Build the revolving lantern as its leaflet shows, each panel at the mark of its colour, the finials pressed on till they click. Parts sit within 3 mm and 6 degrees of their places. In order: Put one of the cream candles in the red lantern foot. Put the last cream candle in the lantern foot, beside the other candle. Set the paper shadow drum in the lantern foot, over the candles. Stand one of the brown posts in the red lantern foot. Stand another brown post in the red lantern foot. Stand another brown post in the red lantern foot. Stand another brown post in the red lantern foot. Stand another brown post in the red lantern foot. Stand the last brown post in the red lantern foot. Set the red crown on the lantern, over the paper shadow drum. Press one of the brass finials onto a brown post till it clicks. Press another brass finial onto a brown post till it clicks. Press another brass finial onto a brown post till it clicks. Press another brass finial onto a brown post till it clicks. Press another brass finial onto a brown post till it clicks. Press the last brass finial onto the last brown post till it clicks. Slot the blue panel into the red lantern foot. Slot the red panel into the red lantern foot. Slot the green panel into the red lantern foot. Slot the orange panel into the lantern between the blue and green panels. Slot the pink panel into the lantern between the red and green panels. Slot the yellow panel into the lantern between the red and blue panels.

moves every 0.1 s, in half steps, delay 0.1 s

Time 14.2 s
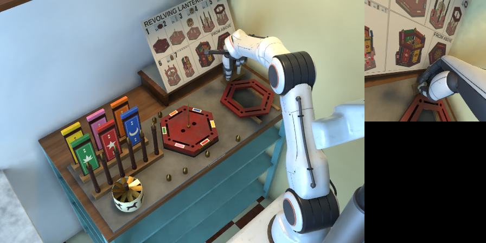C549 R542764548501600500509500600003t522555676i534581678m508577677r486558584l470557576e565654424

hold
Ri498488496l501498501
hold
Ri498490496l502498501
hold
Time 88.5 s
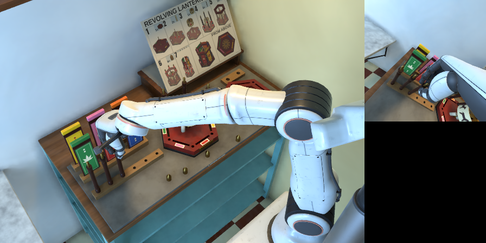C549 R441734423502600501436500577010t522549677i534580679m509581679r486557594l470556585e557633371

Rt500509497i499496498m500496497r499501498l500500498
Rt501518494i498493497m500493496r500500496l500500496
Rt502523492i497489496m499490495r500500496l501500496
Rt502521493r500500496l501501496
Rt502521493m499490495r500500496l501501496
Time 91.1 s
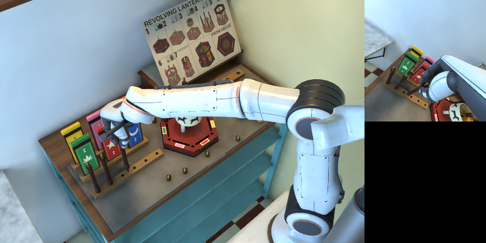C549 R445726427501600500436501577006t521551676i534578678m509579678r486557584l471554578e562631370

hold
R505496503
R517488514
R534480529
R552474547
R563474558
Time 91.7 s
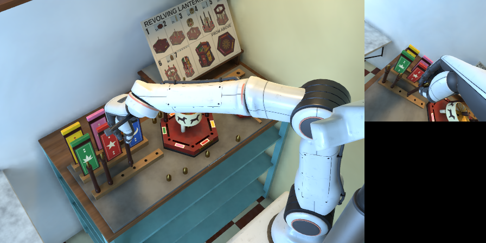C549 R450724431501600501436500577006t521551676i534578678m509579678r486557584l471554578e565631370

R570478565502500501500
R570484567
R573494568
R571502569
R567512563502500499500
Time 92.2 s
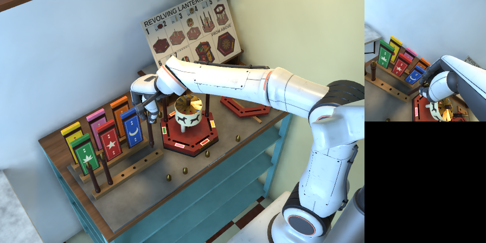C549 R468720449500600501436499577006t521551676i534578678m509579678r486557584l471554578e574630368

R560516555
R546514543
R531510528
R517506514
hold
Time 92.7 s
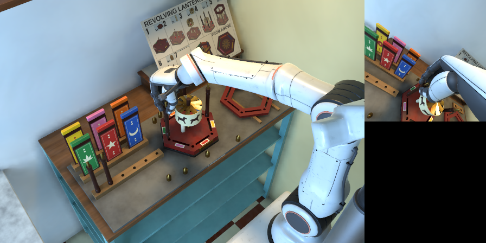C549 R481724461500600501436499576006t521551676i534578678m509579678r486557584l471554578e575630368

hold
R502498499502500499500
hold
R502500499
R500506500
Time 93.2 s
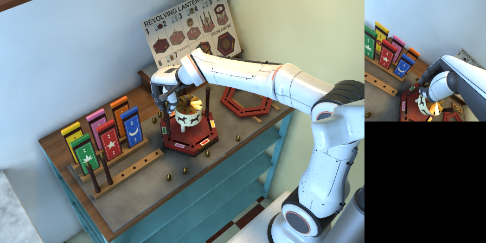C549 R481724461501600502436499576006t521551676i534578678m509579678r486557584l471554578e576630368

R500514500502502499500
R502518499
R502514499500500500500
R502506499
hold
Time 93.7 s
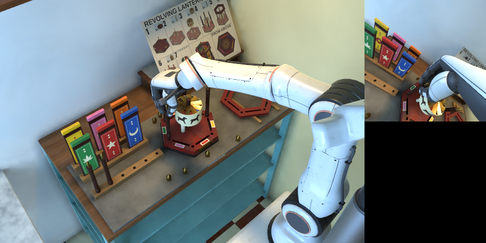C549 R481728461501600503436499577006t521551676i534578678m509579678r486557584l471554578e575630369

R502498499
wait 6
R500506500
R499514498
R501516498
R502514499
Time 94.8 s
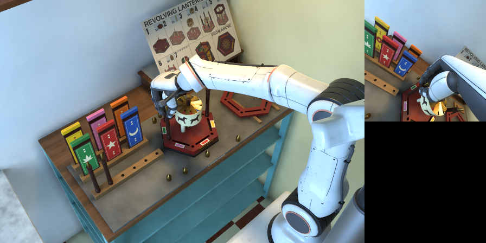C549 R480730461501600503436499577006t521552676i534578678m509579678r486557584l471554578e574630370

hold
R502502499
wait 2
Rt501510497i499495498m500495498l500499501
Rt500501500i500499500m500499500l500500501
R502496499t500499500i500501500m500501500l500501500
Rt500499500i500502500m500502500l501501500
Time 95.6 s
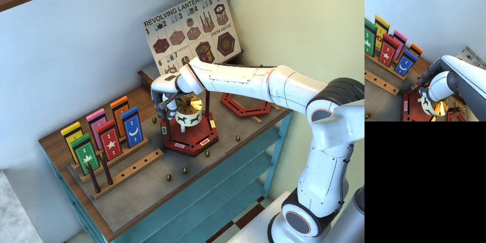C549 R481732461501600503436499577008t521550676i535579678m509580678r486557584l470553578e574630370

Rt500498499i500502499m500502499
Rt500498500i500503500m500503500
Rt500491500i499511500m500510500r500499503l501500502
Ri499510500m500509500r500498504l500501504
Rt500496500m500506500r500498504l500501504
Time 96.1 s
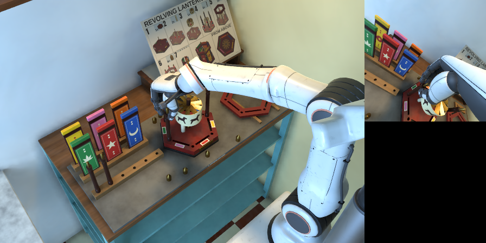C549 R481731461501600503436499577023t521544676i534588678m509588678r486557585l470554579e574630370

Ri500501500r500500503l500501504
R502496499r500500503
R502476499r500500503
R502452499r500500503l501500501
R502436499r500501502
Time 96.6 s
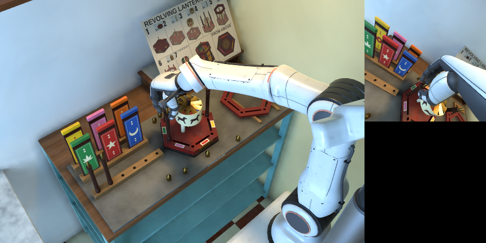C549 R480728461501600503436499577028t521542676i534591678m509591678r486555591l470555584e574630369

R499434498r500501502
R488446487r500501502
R473464473
R453486454
R435504438
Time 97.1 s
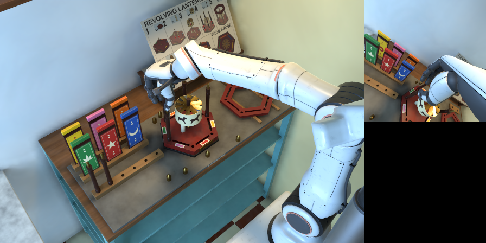C549 R476715457501600503436498577028t521542676i534591678m509591678r486557594l470555584e577629367

R426512428498500501500
R423512425
R423512423498498501500
R421512424498498501500
R421512426
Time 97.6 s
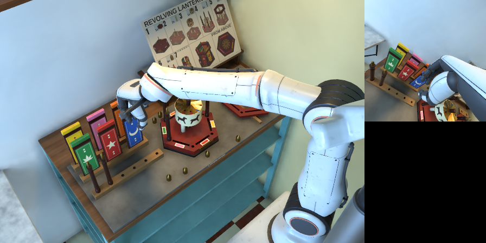C549 R455718438502600503436499577028t521542676i534591678m509591678r486557594l470555584e571630369

R423514425
R426512426496500501500
R431510431
R447508447
R464506465499498502500
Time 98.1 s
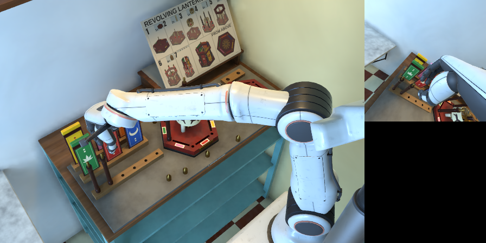C549 R435721418502600502436500577028t521542676i534591678m509591678r486557594l470555584e557632370

R485502484
hold
hold
hold
hold
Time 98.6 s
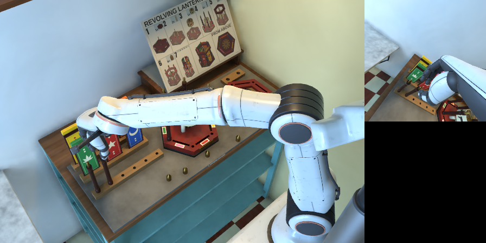C549 R431722415501600501436500577028t521542676i534591678m509591678r486557594l470555584e554633370

hold
R504496501
hold
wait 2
R502514501
R502532501
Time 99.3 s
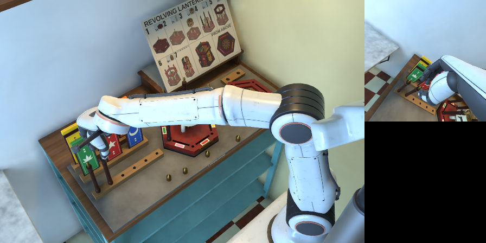C549 R431722415501600501436500577028t521542676i534591678m509591678r486557594l470555584e554633370

R502542501
R504542501
R504538501
R502528501
R502514501
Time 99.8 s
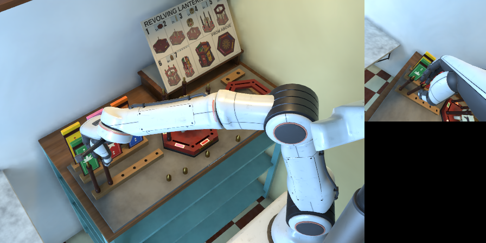C549 R431732415501600501436500577028t521542676i534591678m509591678r486557594l470555584e551634371

hold
hold
Rt500501500i500498500m500497500
Rt500504500i500495500m500495500
Rm500495500
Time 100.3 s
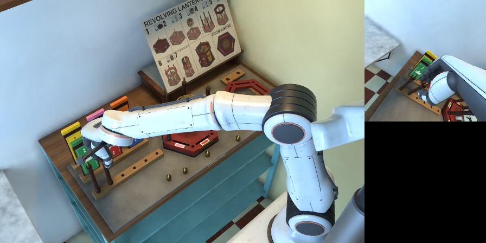C549 R431734416501600501436500577026t521542676i534590678m509590678r486557594l470555584e551634371

Ri500495500m500495500
Rt500503501i500495500m500495500
Ri500495500m500495500
Rt500504500i500495500m500494500
Rt500506500i500495500m500494500
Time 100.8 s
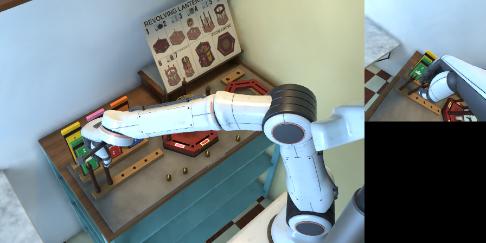C549 R431734416501600501436500577013t521547677i534581678m509582678r486557594l470555584e551634371

Rt500501500i500495500m500494500
Rt500505498i499498499m500498498r500500499
Rt501514495i498495497m499495496r500501497l500501497
R502500499t502523492i498492496m499492495r500500496l501500496
Rt502523492i498490496m499490495r500500496l501501496
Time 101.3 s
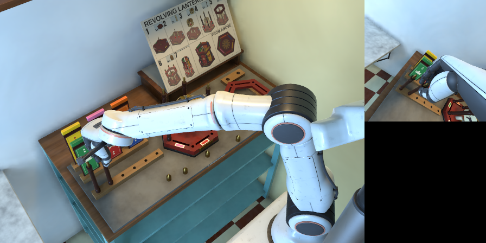C549 R431734416501600501436500577008t522550676i533579678m509578677r486557592l470556583e551634371

Ri498489496r500500496l501501496
Rr500500496l501501496
Rr499501496
Rr499501496l500501497
Rl501498500
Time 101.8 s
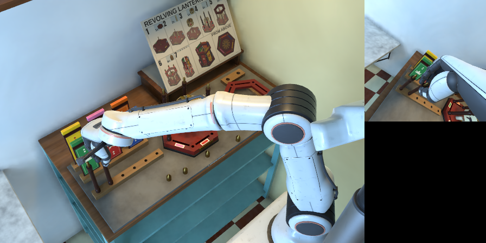C549 R431735415501600501436500577006t522551676i534579678m509578677r486557586l470557577e551634371

Rr500500498
hold
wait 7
R504480501
R504462501
R507458504
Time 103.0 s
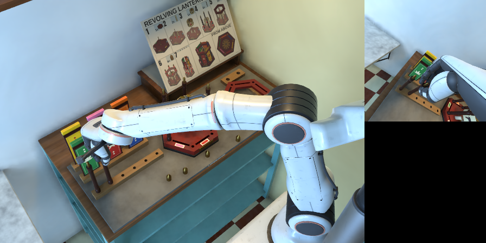C549 R431732416501600501436500577006t522551676i534579678m509578677r486557584l471555577e551634371

R513466509
R522480516
R527492519
R521498513
hold
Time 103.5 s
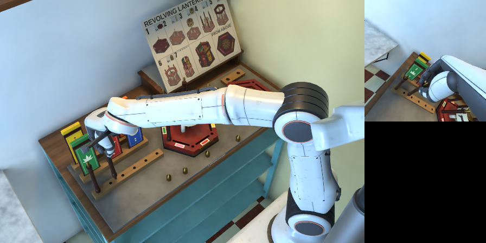C549 R436727419501600501436500577006t522551676i534579678m509578677r486557584l471555577e556633371

hold
hold
R522492512
R545486526
R568480538
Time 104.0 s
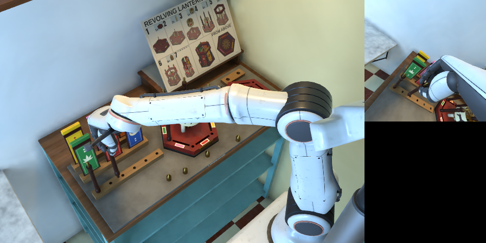C549 R439726421501600501436500577006t522551676i534579678m509578677r486557584l471555577e557632370

R583476546
R591474552
R593476551
R590480550500500500500
R590482550
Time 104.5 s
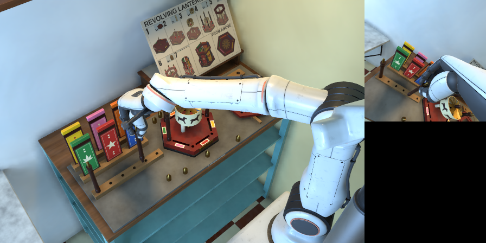C549 R461720433500600501436500577006t522551676i534579678m509578677r486557584l471555577e574630367

R593486551
R593490551
R591496552
R591502554502502499500
R591506554
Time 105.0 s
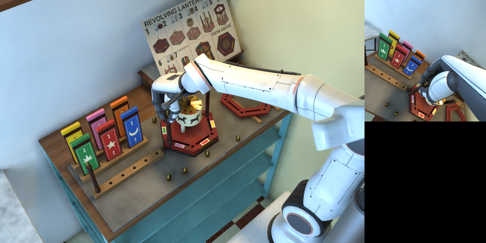C549 R485718447499600500436499576006t522551676i534579678m509578677r486557584l471555577e585630359

R593510551
R590514550
R588518551502500499500
R586518549
R578514545
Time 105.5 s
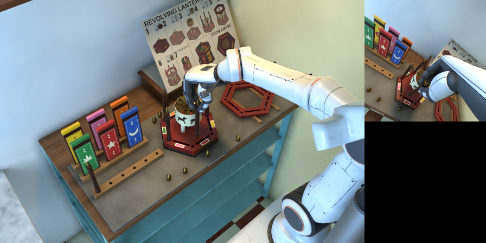C549 R509722461498600501436498577006t522551676i534579678m509578677r486557584l471555577e586630353

R563512535
R542508523
R520504511
hold
R502500499
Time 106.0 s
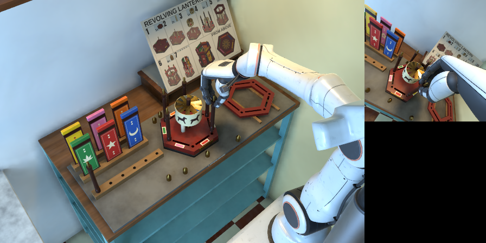C549 R521724468498600501436498577006t522551676i534579678m509578677r486557584l471555577e584630353

hold
R500500500
R500508500
R500518500
R500520500
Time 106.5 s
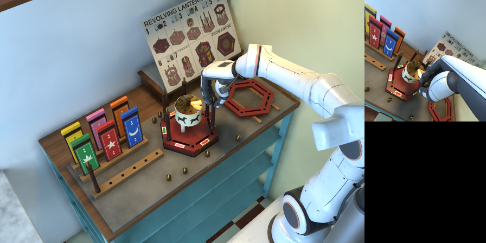C549 R521725468499600501436498577006t522551676i534579678m509578677r486557584l471555577e583630354

R501514502
R502506499
hold
hold
hold
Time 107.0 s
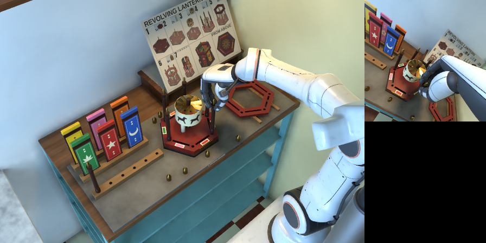C549 R521728468499600501436498577006t522551676i534579678m509578677r486557584l471555577e583630355

hold
hold
R500500500
hold
R498500499
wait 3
R502506499
R502514499
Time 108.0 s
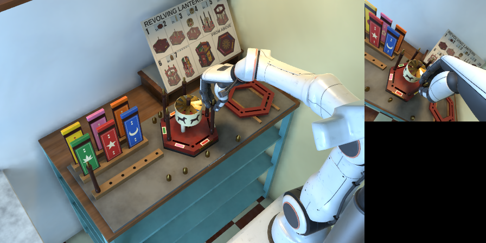C549 R521729468499600501436498577006t522551676i534579678m509578677r486557584l471555577e583630355

R502518499
R502514499
R500508500
R500502500
hold
